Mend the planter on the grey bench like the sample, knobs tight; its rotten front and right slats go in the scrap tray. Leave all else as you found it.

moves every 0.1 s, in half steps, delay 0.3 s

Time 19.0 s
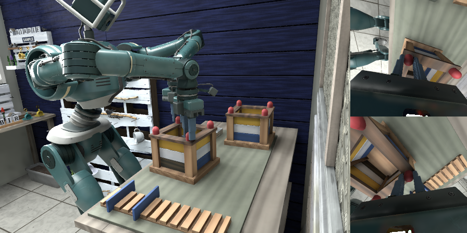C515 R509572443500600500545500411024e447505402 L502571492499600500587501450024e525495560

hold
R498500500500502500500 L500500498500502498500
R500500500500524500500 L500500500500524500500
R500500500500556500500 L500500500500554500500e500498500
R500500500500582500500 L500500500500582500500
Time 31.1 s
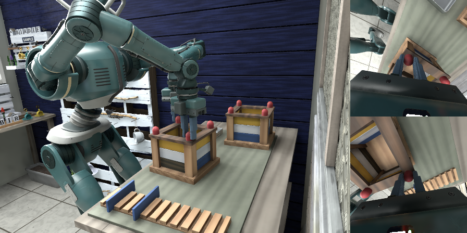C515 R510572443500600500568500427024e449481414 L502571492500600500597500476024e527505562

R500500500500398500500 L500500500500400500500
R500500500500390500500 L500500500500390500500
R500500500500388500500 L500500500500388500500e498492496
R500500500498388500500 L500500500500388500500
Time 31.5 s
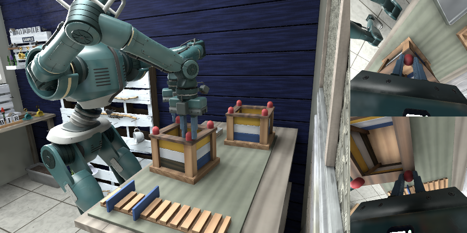C515 R510572443500600500590500455024e449484412 L502571492500600500599500512024e527505562

R500500500498388500500 L502500500498388500500
R500500500498388500500 L502502500498388498500e500494502
R500500500500388500500 L502502500500388498500
R500500500500388500500e500514494 L502502500500388500500e500492498
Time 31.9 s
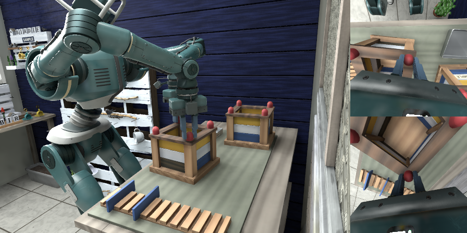C515 R509572443500600500593500535024e448489409 L502571492500600500559500581024e527503562

R500500500498388500500 L502502502500386500500
R500500500498388500500 L502502502500386500500
R500500500498388500500 L502502502500388498500e500492502
R502500500498388500500 L502502502500388498500
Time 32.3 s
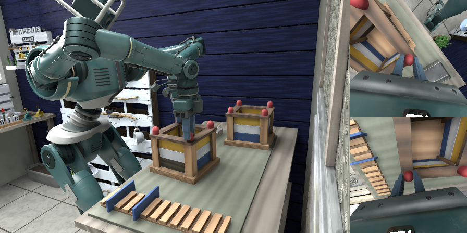C515 R509572443500600500537500593024e448493406 L502571492500600500480500598024e527502561

R502500500498386500500 L502502502500388498500e498488498
R502500500498386500500 L502502502500386498500
R502500500498388500500 L500502502500386498500
R502500500500388500500e498506498 L500502502500388498500e500490500
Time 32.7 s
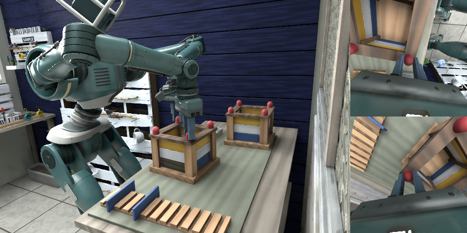C515 R509572443500600500456500590024e448496405 L502571492500600500414500551024e527501561

R502500500500388500500 L500502502500388498500
R502500500500388498500 L500502502500388500500
R502500500500388498500 L500502504500388500500e498490502
R502500500500388500500 L500502502500388500500
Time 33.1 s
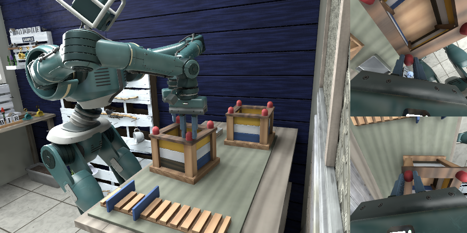C515 R509572443500600500407500537024e448499404 L502571492500600500402500480024e526499561

R500500500500388500500 L500502502500388500500
R500500500500388498500e498506498 L500502502500388500500e498490498
R500500500500386500500 L500502502500388500500
R500502500500386500500 L500502502500388500500e496486498
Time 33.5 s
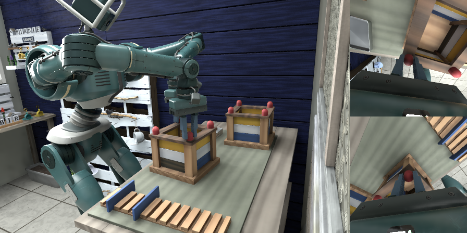C515 R509572443500600500415500447024e448501403 L502571492500600500458500409024e526498561

R500502500500388500500 L500502502500388500500
R500502500500398500500 L500502502500398498500
R500502500500412500500 L500502502500412498500
R500502500500442500500 L500502502500442500500e498492500
